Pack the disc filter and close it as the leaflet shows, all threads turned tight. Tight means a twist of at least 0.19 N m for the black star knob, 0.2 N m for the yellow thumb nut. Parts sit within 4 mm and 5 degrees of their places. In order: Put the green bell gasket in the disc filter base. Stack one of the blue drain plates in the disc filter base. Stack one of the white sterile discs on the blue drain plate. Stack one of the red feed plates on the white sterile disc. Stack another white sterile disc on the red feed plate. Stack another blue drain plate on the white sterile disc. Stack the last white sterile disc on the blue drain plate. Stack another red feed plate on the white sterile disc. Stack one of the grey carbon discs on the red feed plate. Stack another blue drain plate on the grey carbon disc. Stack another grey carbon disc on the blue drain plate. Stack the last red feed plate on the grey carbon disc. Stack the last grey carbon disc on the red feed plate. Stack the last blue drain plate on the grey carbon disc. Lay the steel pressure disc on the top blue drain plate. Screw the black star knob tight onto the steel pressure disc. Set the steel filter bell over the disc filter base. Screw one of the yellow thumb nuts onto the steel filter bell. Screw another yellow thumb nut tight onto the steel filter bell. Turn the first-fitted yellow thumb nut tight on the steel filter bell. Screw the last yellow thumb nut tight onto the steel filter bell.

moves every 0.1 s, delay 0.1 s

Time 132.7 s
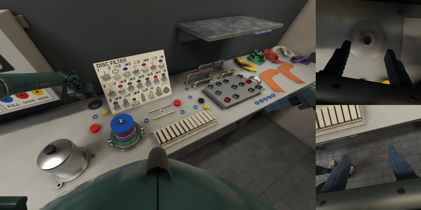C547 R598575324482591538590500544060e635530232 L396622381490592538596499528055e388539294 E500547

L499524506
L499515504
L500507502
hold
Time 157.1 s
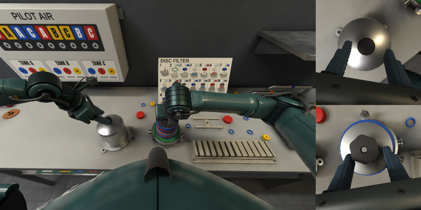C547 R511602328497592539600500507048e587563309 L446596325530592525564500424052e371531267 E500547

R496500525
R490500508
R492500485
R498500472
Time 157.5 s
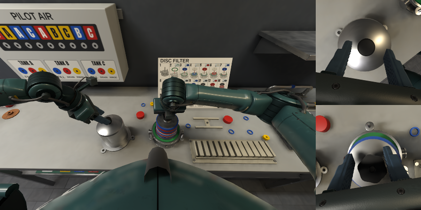C547 R508602335498592539600499506049e584562309 L446596325530592525565500424052e371531266 E500547

R504499477
R509500492
R508500515
R502500528
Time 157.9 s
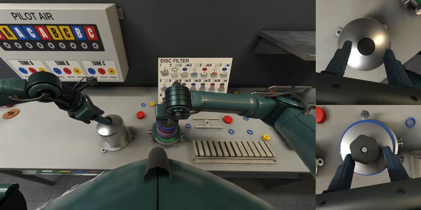C547 R511602329497592539600500507048e587563309 L446596325530592525565500424052e371531267 E500547

R495500524
R490500508
R492500485
R499499472
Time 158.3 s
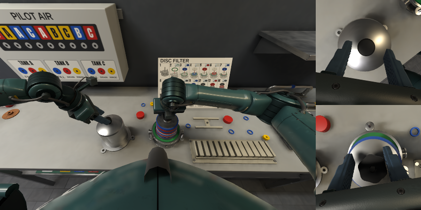C547 R508602335498592539600499506048e584562309 L446596325530592525565500424052e371531266 E500547

R504500475e507499498
R510500493e512497496
R509500515
R502500528
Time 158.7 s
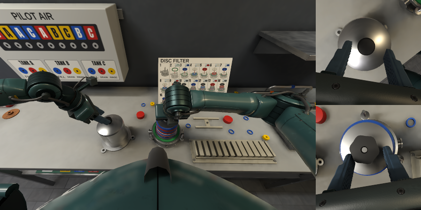C547 R511602329497592539600500507048e587562309 L446596325530592525564500424052e371531267 E500547

R496500524
R491500510
R492500492
R497500483
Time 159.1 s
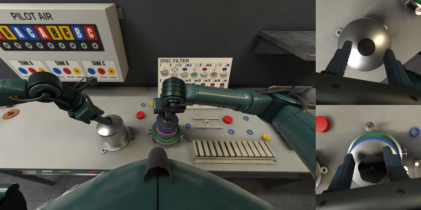C547 R508602335498592539600500507048e585562309 L446596325530592525565500424052e371531266 E500547

R502500485
R503500492
R503500498
hold
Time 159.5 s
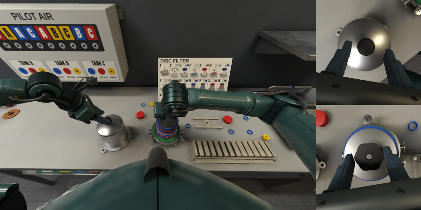C547 R509602331498592539600500507047e585562309 L446596325530592525565500424052e371531267 E500547

hold
hold
R503500510
R504500518
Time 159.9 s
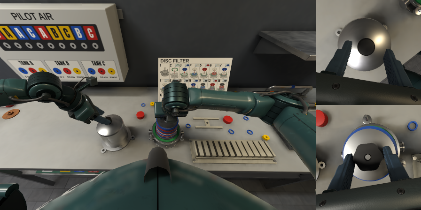C547 R510602331498592539600500507047e586562309 L446596325530592525565500424052e371531267 E500547

R498499514
R491499503
R491500484
R498500472
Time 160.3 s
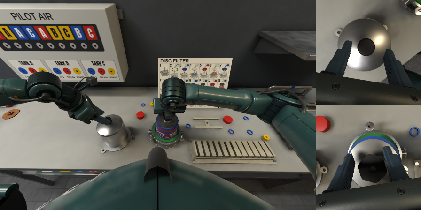C547 R508602335498592539600499506048e585562310 L446596325530592525565500424052e371531267 E500547

R505500476
R510500492
R509501514
R502501528
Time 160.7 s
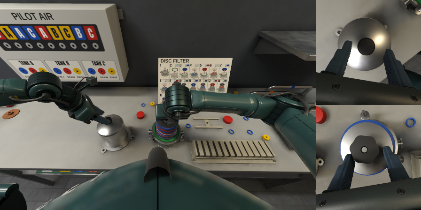C547 R511602328497592539600500507048e587563309 L446596325530592525565500424052e371531267 E500547

R496500524
R491500509
R492500486
R498500472
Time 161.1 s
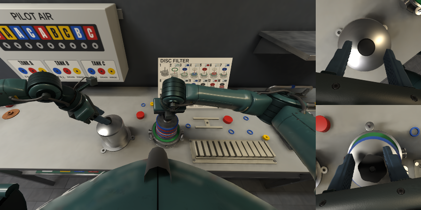C547 R508602335498592539600500506048e584562309 L446596325530592525565500424052e371531266 E500547

R505500476
R510500492
R509500515
R502500528
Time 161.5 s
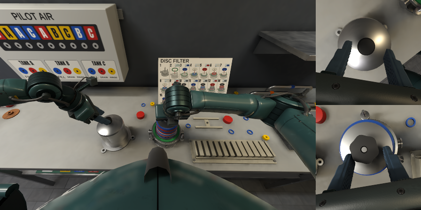C547 R511602328498592540600500507047e587563309 L446596325530592525565500424052e371531267 E500547

R496500525e494493505
R490500508
R491500485
R498499472
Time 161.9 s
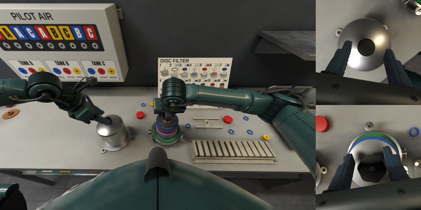C547 R508602335498592539600499506048e585561310 L446596325530592525565500424052e371531266 E500547

R504499476
R509500492
R508500514
R502500528
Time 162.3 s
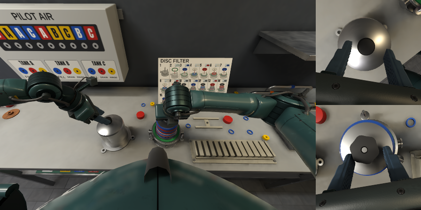C547 R511602328498592540600500507047e587562309 L446596325530592525565500424052e371531267 E500547

R495500524
R491500508
R492500485
R498500472
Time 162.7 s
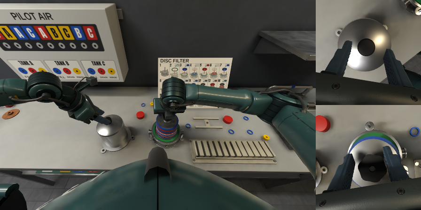C547 R508602335498592539600500507048e585562309 L446596325530592525565500424052e371531266 E500547

R505500476
R509500492
R508500514
R502500528
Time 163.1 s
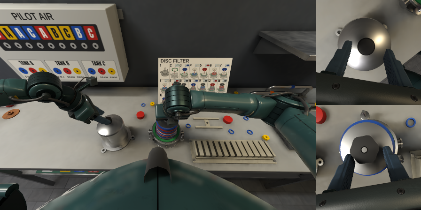C547 R511602329497592539600500507047e587563309 L446596325530592525565500424052e371531267 E500547

R495500524
R490500510
R491500492
R498499483
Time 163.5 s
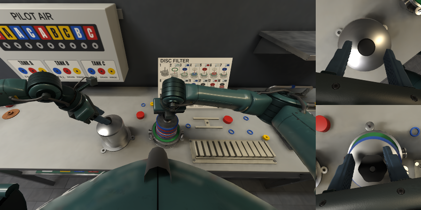C547 R508602335498592539600500507048e584562309 L446596325530592525565500424052e371531266 E500547

R502500485
R504500492
R504500498
hold
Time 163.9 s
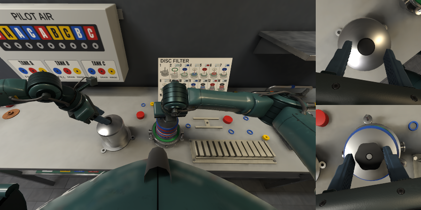C547 R509602331498592539600500507047e585563309 L446596325530592525565500424052e371531267 E500547

hold
hold
R500500500500496500505
R500500501500491500500
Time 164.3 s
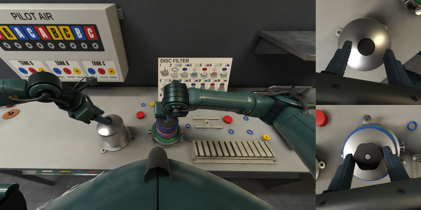C547 R510602331497592539600500507047e586563309 L446596325530592525565500424052e371531267 E500547

R500500501500485500500
R500500500500481500500
R500500500500483500500
R500500500500488500460
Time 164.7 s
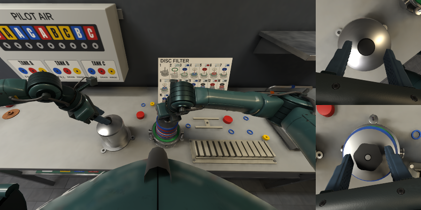C547 R510602331489592538596500529052e590561307 L446596325530592525565500424052e371531267 E500547

R500500500500494500460
R500500500500498500460
R500500500500500500460
R500500500500500500490
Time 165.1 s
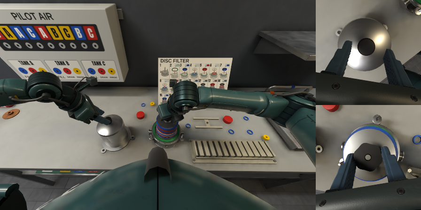C547 R510602331486592537593500537041e592561306 L446596325530592525565500424052e371531267 E500547

R500500500500499500490
R500500500500499500490
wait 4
R500500500500502500500
R500500500500506500500
R500500500500512500500
R500500500500517500500e488500506
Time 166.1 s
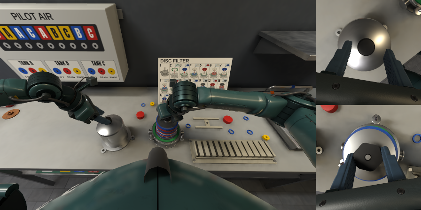C547 R509602331487592537595500533041e592561307 L446596325530592525565500424052e371531267 E500547

R501500500500520500500
R501500500500521500500
R500500500500521500500
R500500500500519500490e486499506
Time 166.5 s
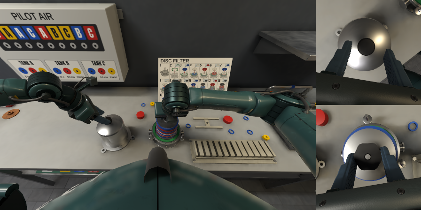C547 R510602331499592539600500504039e586562309 L446596325530592525565500424052e371531267 E500547

R500500501500514500490e491493506
R500500501500509500490e495491505
hold
hold
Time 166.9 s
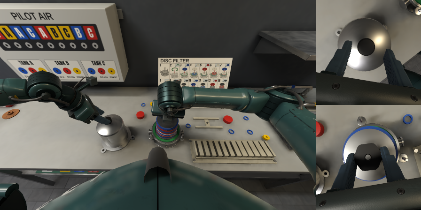C547 R510602331505592539599500488039e582560311 L446596325530592525565500424052e371531267 E500547

hold
L501510503500500500495
L502519505
R500500500 L502520504
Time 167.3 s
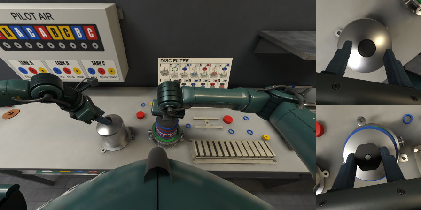C547 R510602331505592539599500488039e582559311 L446599326530592525565500424048e371531267 E500547

L501514501500500500460
L500508500500500500460
L499503500500500500461
hold
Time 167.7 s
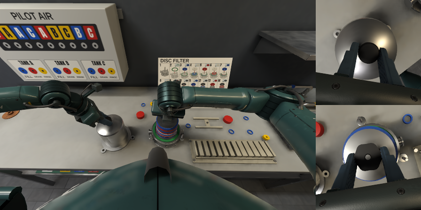C547 R510602331505592539599500488039e582559311 L446604327530592525565500424031e372533270 E500547

hold
hold
R500500500500503500513 L500490500
R500499499500502500500 L502479500
R500492497500498500500 L507460502e502484499
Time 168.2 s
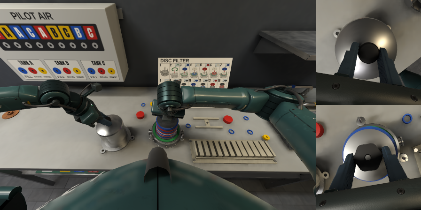C547 R510602331506592539599499487049e582559311 L446602326530592524565499424031e373533269 E500547

R501484493500494501500e505484502 L511445501e503480500
R503473490500492501500e509472503 L514439501e504481502
R505466489499492502508e514467501 L516443501e507481506
R517471494496492507500e534478489 L519449502502502500500e510480511
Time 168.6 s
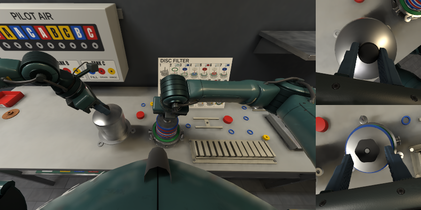C547 R510594328501592539600501496056e584553312 L451583326530592524565499424031e373526270 E500547

R532482500492493512500 L523454502502504500500e513479514
R547493505490493516500 L528461502501505500500e516478517
R556501506491493516500 L532468502501507499500e519479519
R560503504494493513500 L535475502501509499500e522481522
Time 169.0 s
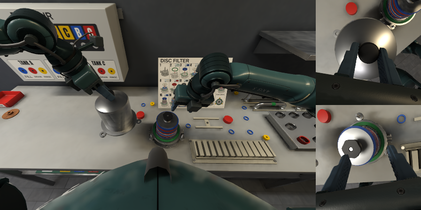C547 R525587329481594527598519505060e604548302 L461566327531593522560500420031e379518276 E500547

R561502502497494509500 L538480503501511499500e525483524
R562501500501494504500 L541486503501512499500e530486527
R563499498504494500500 L544490503501512499500e531489527
R563494495507494497500 L545491502501513500500e534491527
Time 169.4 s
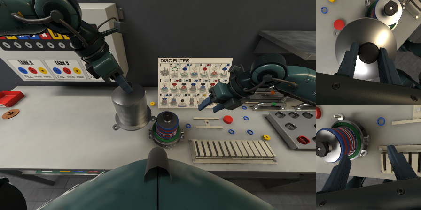C547 R551588330468592522594530514060e627547275 L478560329535592517546500411031e389511287 E500547

R562491493508493495500 L544491502500513500500e535493525
R562487491508491492500 L542491502500512499500e534494522
R562484490508489490500 L539492502501511499500e532496519
R558481490509489488500 L533493502501509499500e528497515
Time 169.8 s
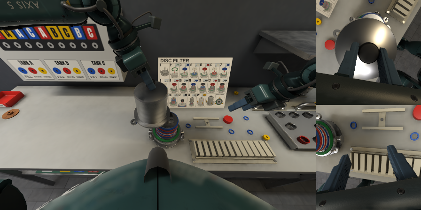C547 R577583327472591529594520527060e635540252 L496558331537592510528499404031e404508298 E500547

R552480489509489488500 L527494501500506499500e524498511
R539483491507491490500 L520496501500503500500e519498508
R525489494505494493500 L515497500501502500500e514498505
R512495497 L509497500e508498502
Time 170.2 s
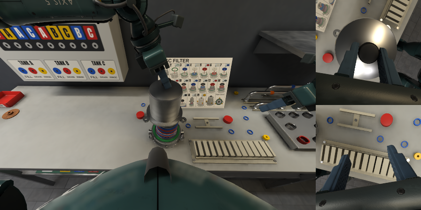C547 R597576324481591537591502542060e635535235 L507557332538592508520500402031e415507304 E500547

R503498499501499499500 L504497500e504499501
L501496500e501499500
Le500499500
hold
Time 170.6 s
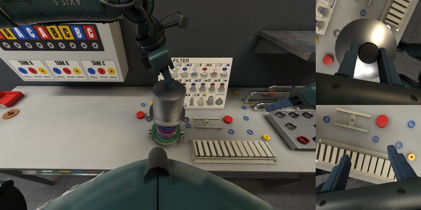C547 R599575324482591538590500543060e635534232 L509557332538592508520500402031e418507305 E500547

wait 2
R500500499
L499496499500500499500
hold
R500500499
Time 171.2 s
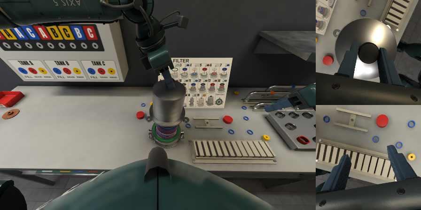C547 R599576324482591538590500543060e635534232 L509558332538592508520500402031e417507305 E500547

hold
hold
L501498498500499500500
L501501498
L501509497500499499500
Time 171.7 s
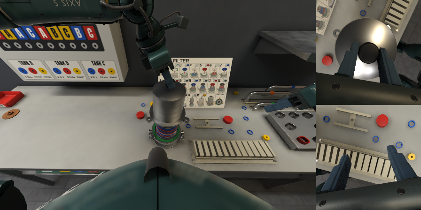C547 R599576324482591538590500543060e635534232 L509558332538592508520500402031e418507305 E500547

L501517497
L500525498500499500500
L500530499e502509504
L499532499e502512505
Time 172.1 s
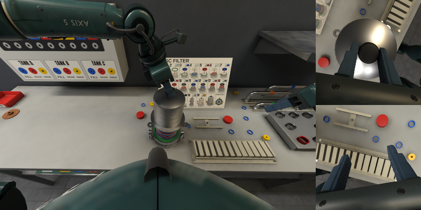C547 R599576324482591538590500543060e635534232 L510568331538592509522500402031e418510306 E500547

L499530498e501512505
L499521498e501510504
L499512499e501505502
L499504499e502503501
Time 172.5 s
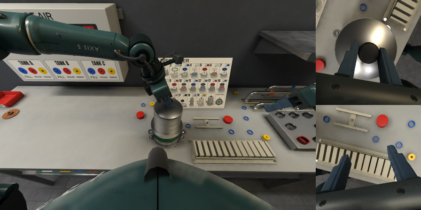C547 R599575324482591538590500543060e635534232 L510580331538592508522500402031e418515308 E500547

L500498499e500498499
hold
hold
hold
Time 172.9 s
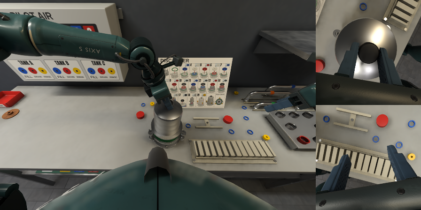C547 R599575324482591538590500543060e635534232 L510581331538592508522500402031e419515309 E500547

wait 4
L500498499
L500500499
L499504499500501499500
L499506500
L499508500
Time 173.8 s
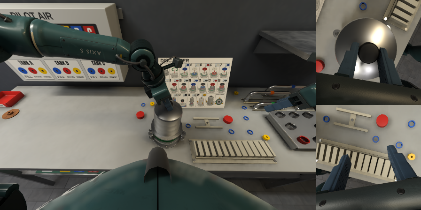C547 R599575324482591538590500543060e635534232 L510583331538592508521500402031e419516309 E500547

L500508499
L500508499
L500506499
L499504499
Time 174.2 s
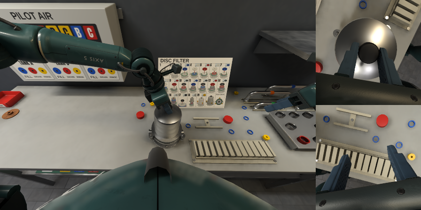C547 R599575324482591538590500543060e635534232 L510588331538592508521500402031e419519310 E500547

L499501499500500500500
L499499500
R500500499
L499499499
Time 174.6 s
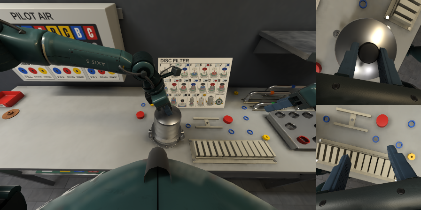C547 R599575324482591538590500543060e635534232 L510590331539592508521499402031e419520310 E500547

hold
L499502499501500501517
hold
hold
L500501500
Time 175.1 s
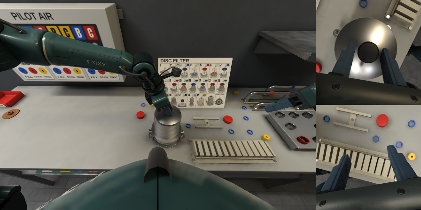C547 R599575324482591538590500543060e635534232 L510590331538592508521500402045e420519310 E500547

L500500500
L500493500
L500482500
L500468500
